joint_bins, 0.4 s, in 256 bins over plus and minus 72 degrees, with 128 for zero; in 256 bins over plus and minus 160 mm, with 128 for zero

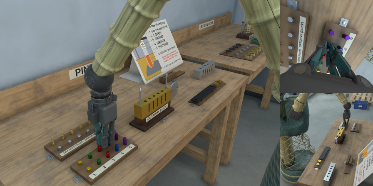R joints 153 -11 -2 118 18 -37 -83, 646 -180 47, -1 0 -100, -94 33 0, 11. Torso joints 500. Camera 303 390 564, 32 -83 -46, -94 -35 -1

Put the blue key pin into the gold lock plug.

139 128 125 125 126 114 128 18 128
